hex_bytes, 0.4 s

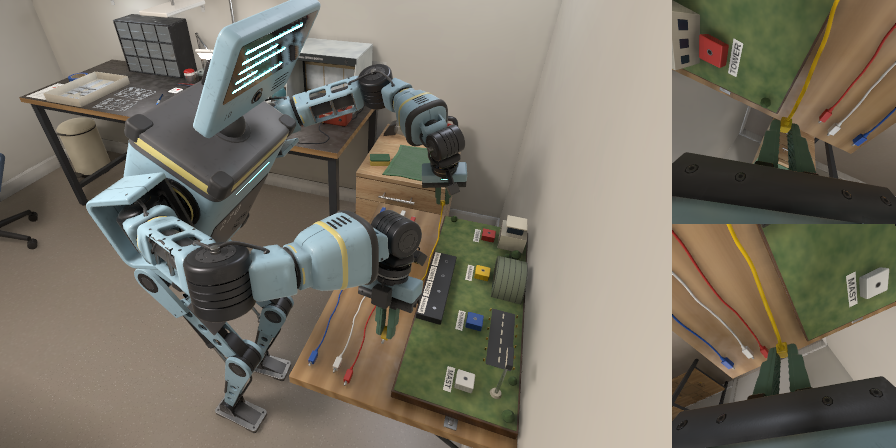R 87 682 518, -5 96 -27, 84 -10 -53, 12. L 285 681 955, 15 96 23, -98 12 16, 12. Base. Camera 792, -1 62 78, 100 2 0

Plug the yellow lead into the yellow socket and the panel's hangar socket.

9238696A37F4C869FFFFE9B66B069A804C855FDFFF800800800
